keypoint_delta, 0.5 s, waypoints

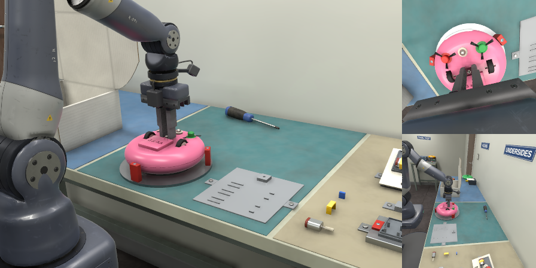R -97 382 999, 0 100 1, 81 1 -59, 15. Base. Camera 464, -2 36 93, 100 5 0

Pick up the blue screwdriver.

R511474524506499508508500512 B500500500
